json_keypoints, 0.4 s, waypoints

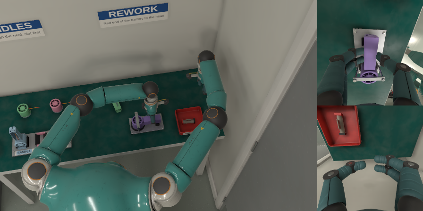R 643 -353 947, 2 -4 -100, 96 29 1, 16, tips 0 -17 129, 12 16 131, -12 16 131. L 497 -123 859, -6 -2 -100, -96 -29 6, 22, tips 0 20 145, 12 -19 145, -12 -19 145. Base. Camera -318 -262 2429, 49 6 -87, 12 -99 0
{"right": {"points": [640.5, -348.7, 1066.8, 625.5, -358.6, 946.8, 660.4, -348.1, 947.1], "thumb": [0.0, -17.4, 129.0], "index": [11.5, 16.1, 130.5], "middle": [-11.5, 16.1, 130.9]}, "left": {"points": [504.0, -121.5, 978.8, 476.4, -129.5, 860.4, 516.7, -117.3, 857.7], "thumb": [0.0, 20.3, 144.6], "index": [11.5, -19.0, 144.7], "middle": [-11.5, -19.0, 144.8]}, "base": [0.0, 0.0, 0.000]}

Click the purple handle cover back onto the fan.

{"right": {"points": [640.7, -348.5, 1065.9, 625.9, -358.3, 945.9, 660.2, -348.0, 946.2], "thumb": [0.0, -17.3, 129.0], "index": [11.5, 16.2, 130.4], "middle": [-11.5, 16.2, 130.8]}, "left": {"points": [505.9, -121.0, 977.7, 474.1, -130.1, 859.7, 521.5, -115.8, 856.3], "thumb": [0.0, 24.6, 144.1], "index": [11.5, -23.3, 144.9], "middle": [-11.5, -23.3, 145.0]}}
